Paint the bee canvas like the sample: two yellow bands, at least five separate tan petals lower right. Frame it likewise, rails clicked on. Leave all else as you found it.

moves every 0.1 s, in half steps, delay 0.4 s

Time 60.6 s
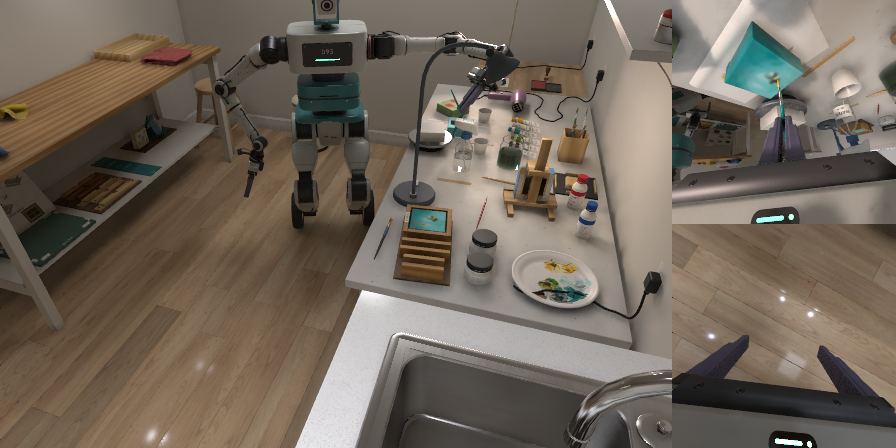C537 R378831772466594499497500600128e366703791 L617698700437565458556500417007e622662793

hold
hold
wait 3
L496502501
L473506504
L453512506
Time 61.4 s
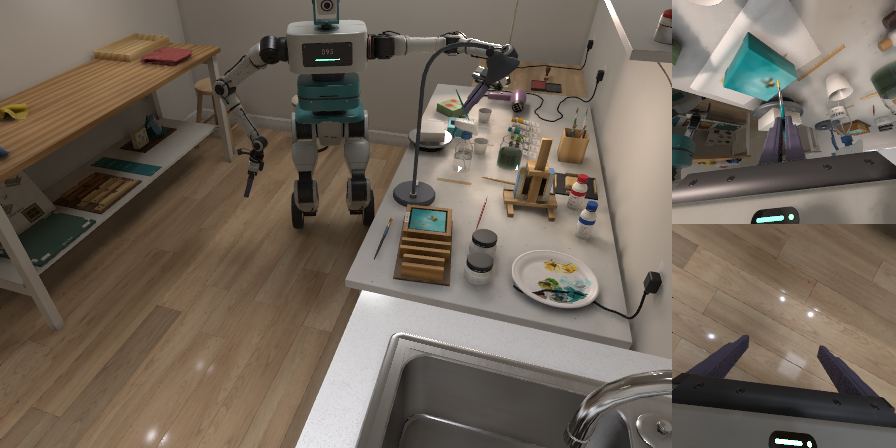C537 R378831772466594499497500600128e366703791 L621698700437565458556500417007e623661791

L465512503
L488510501498500501500
L501502502
L504494502
L506500501
L503506500
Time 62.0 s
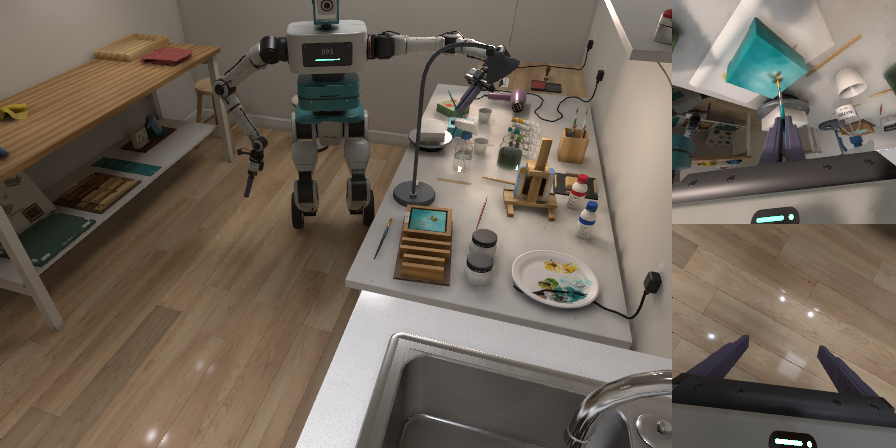C537 R378831772466594499497500600128e366703791 L614700701438566457556500417007e621662796

L503502498
L504496499
L503500498
L502504499
L502500499
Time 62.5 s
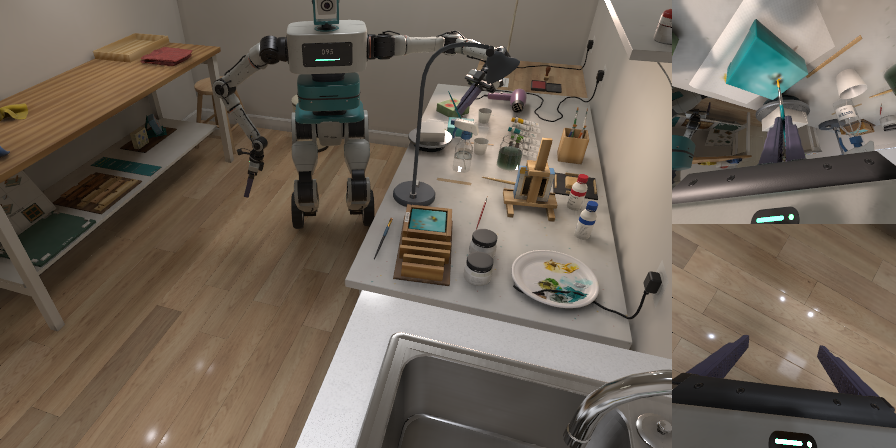C537 R378831772466594499497500600128e366703791 L615700701437565457556500417007e621662796

L503494498
L503500498
L502506499e500506497
L502502499e500506497
L502494496e501504494
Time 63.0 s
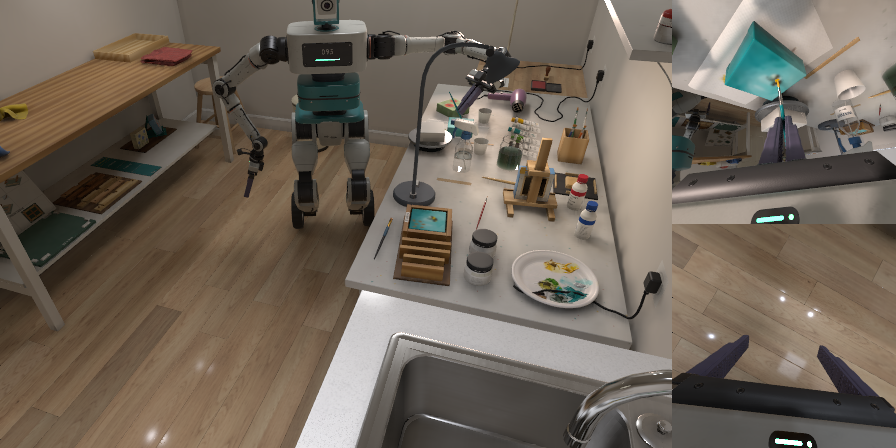C537 R378831772466594499497500600128e366703791 L616700701437565457556500417007e622662795

L502498496
L500506497
L497502500
L494494499
L497498500
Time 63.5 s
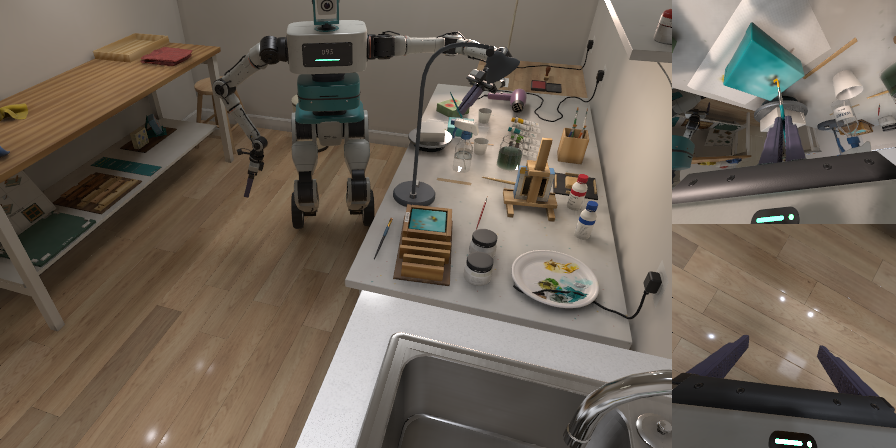C537 R378830772466594499497500600128e366703791 L616700700437565457556500417007e622663794

L500506500
L497502500
L494494502
L496498501
L498506501
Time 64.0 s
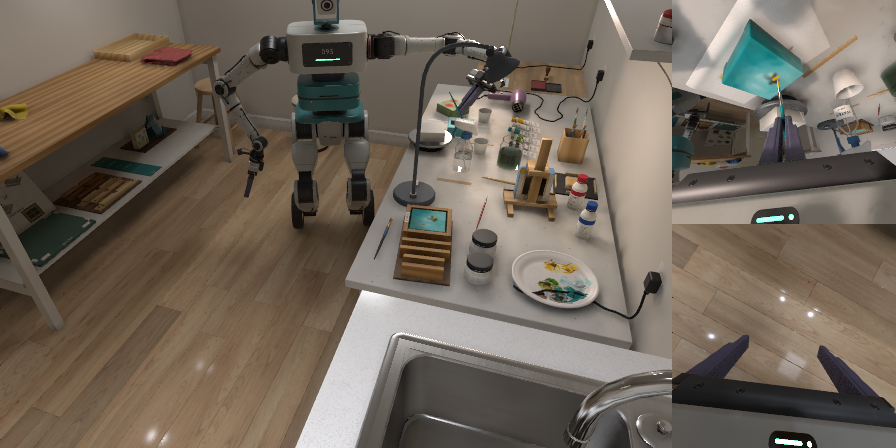C537 R378831772466594499497500600128e366703791 L616700700437565457556500417007e622663794

L497502502
L495494503
L496498501
L500506500
L500500500
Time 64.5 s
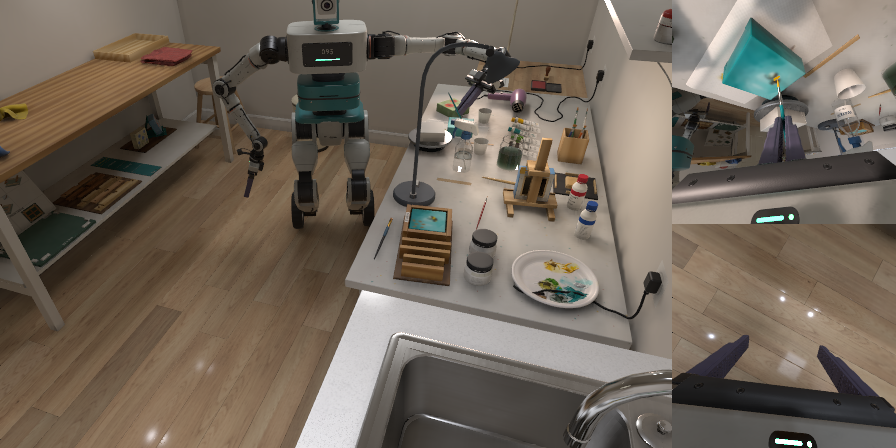C537 R378831772466594499497500600128e366703791 L615701700437565457556500417007e622663795

L499492498
L490494497
L483500497
L486506498
L494508499
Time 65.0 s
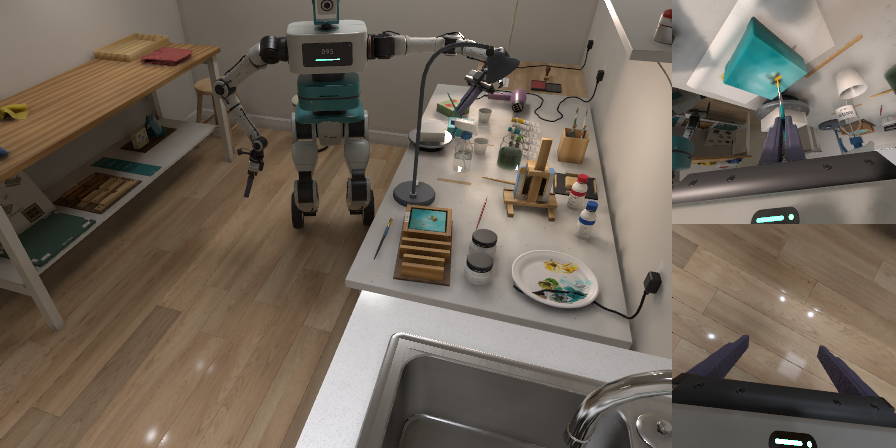C537 R378831772466594499497500600128e366703791 L614700700437565457556500417007e622663795

L498502501
L498494501
L497498500
L499506498
L502502499
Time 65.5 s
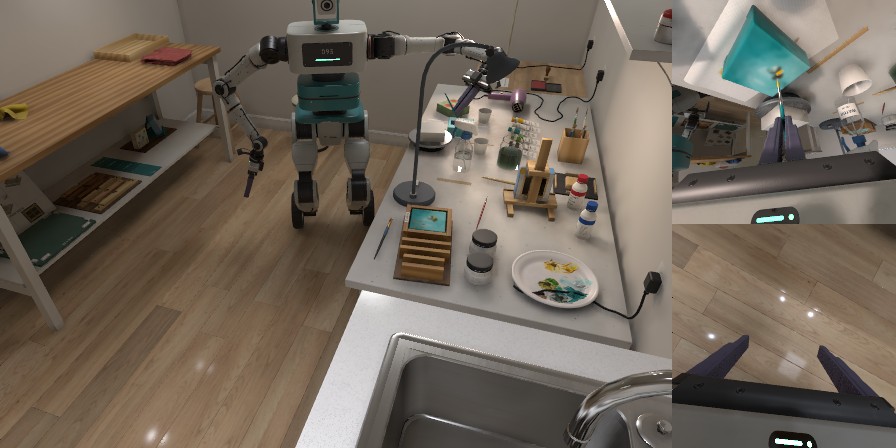C537 R378831772466594499497500600128e366703791 L612701699437565457556500417007e621663796

L502494499
L500498497
L499506498
L500498500
L503488500
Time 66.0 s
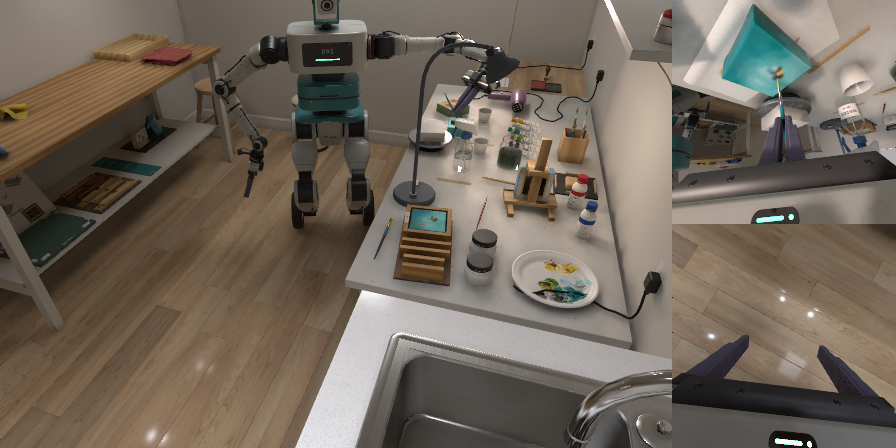C537 R378831772466594499497500600128e366703791 L611701699437565457556500417007e621663796

L511486502503500498500
L523490505505500494500
L539488507507500490500
L549486507510500486500
L542488507508500487500
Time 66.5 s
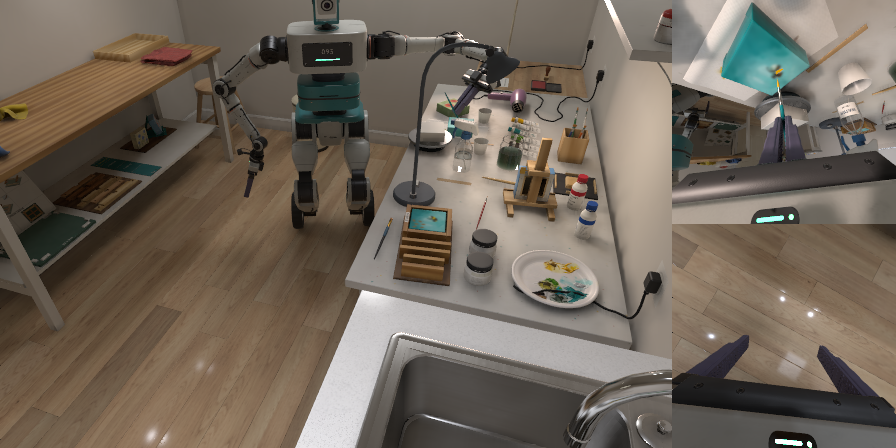C537 R378831772466594499497500600128e366703791 L612699699437565457556500417007e622662795

L531492505506500491500
L517496503
hold
hold
hold
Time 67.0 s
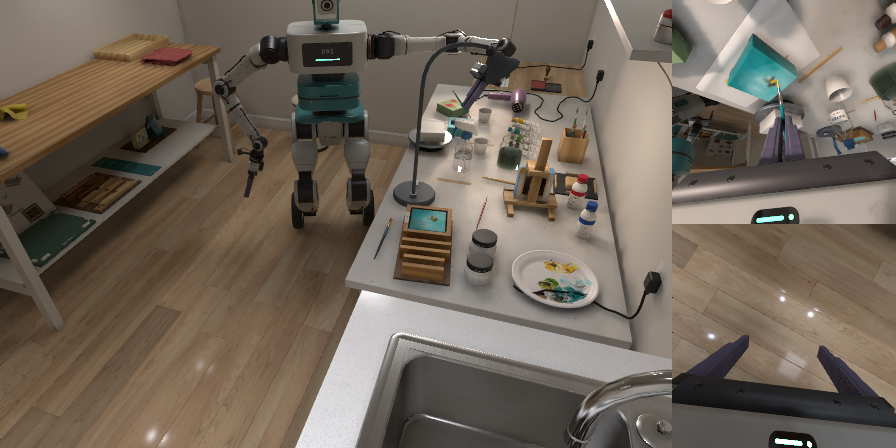C537 R378831772466594499497500600128e366703791 L622696701444574462556500417007e623660790

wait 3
L496500501496500505500
L491500501492500513500
L486500500485500523500e494518516
L480500500479500530500e493520522
L480502502478500531500
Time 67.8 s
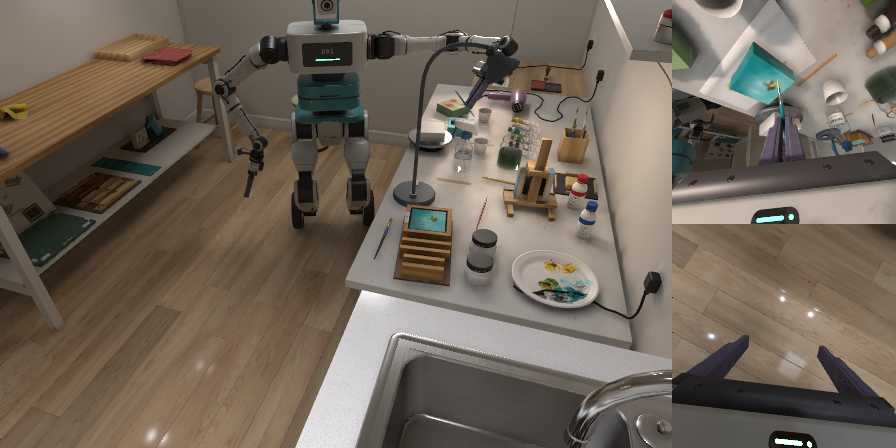C537 R378831772466594499497500600128e366703791 L623696701445574462556500417007e623660790

L482508503483500527500
L490512500488500518500
L496516501494500509500
L498514501
L500510500
